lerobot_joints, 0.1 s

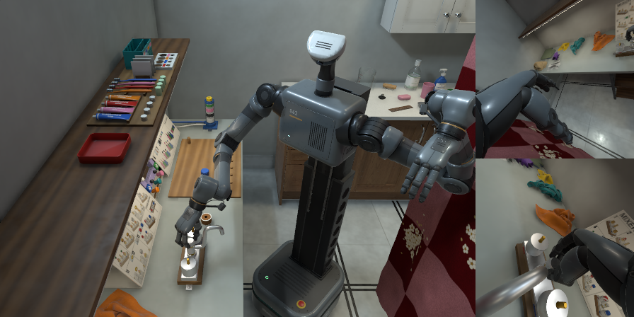R joints 25 31 -39 98 13 -70 49, 616 -138 125, 0 2 -100, 100 0 0, 24, tips 16 26 123, 25 66 125, 6 68 125, -13 41 58. L joints -24 67 89 136 107 -114 23, 267 440 545, 0 0 -100, -100 0 0, 96, tips 17 13 122, 29 -106 123, 6 -107 125, -18 -107 121. Torso joints 776. Base. Camera 1124 594 1158, -58 -56 -60, -69 72 0
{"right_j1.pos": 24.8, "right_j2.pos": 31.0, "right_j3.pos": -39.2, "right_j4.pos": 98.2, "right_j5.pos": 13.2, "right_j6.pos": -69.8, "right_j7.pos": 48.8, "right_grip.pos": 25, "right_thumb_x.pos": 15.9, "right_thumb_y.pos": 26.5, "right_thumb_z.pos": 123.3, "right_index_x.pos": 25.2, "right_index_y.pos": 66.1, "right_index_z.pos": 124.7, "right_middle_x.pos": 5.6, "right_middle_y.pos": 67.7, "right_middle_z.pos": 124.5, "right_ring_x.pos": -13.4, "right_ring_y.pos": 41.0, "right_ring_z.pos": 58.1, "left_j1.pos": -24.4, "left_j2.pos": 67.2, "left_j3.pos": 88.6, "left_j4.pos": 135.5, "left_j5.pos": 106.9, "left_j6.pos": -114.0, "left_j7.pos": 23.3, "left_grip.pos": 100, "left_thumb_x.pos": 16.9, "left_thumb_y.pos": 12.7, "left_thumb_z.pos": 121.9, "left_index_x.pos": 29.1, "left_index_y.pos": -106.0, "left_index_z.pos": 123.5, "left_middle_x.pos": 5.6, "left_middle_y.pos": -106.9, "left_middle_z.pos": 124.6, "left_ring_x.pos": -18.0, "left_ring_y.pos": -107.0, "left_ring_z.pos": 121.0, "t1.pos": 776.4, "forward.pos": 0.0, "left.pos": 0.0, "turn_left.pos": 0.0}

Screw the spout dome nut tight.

{"right_j1.pos": 24.8, "right_j2.pos": 28.5, "right_j3.pos": -39.3, "right_j4.pos": 97.3, "right_j5.pos": 8.3, "right_j6.pos": -74.1, "right_j7.pos": 55.1, "right_grip.pos": 9, "right_thumb_x.pos": 19.9, "right_thumb_y.pos": 42.5, "right_thumb_z.pos": 118.3, "right_index_x.pos": 24.3, "right_index_y.pos": 57.3, "right_index_z.pos": 122.4, "right_middle_x.pos": 5.6, "right_middle_y.pos": 59.5, "right_middle_z.pos": 121.4, "right_ring_x.pos": -13.2, "right_ring_y.pos": 41.2, "right_ring_z.pos": 57.8, "left_j1.pos": -24.3, "left_j2.pos": 67.2, "left_j3.pos": 88.8, "left_j4.pos": 135.7, "left_j5.pos": 107.0, "left_j6.pos": -114.1, "left_j7.pos": 23.4, "left_grip.pos": 100, "left_thumb_x.pos": 16.9, "left_thumb_y.pos": 12.7, "left_thumb_z.pos": 121.9, "left_index_x.pos": 29.1, "left_index_y.pos": -106.0, "left_index_z.pos": 123.5, "left_middle_x.pos": 5.6, "left_middle_y.pos": -106.9, "left_middle_z.pos": 124.6, "left_ring_x.pos": -18.0, "left_ring_y.pos": -107.0, "left_ring_z.pos": 121.0, "t1.pos": 776.5, "forward.pos": -0.1, "left.pos": 0.0, "turn_left.pos": 0.0}
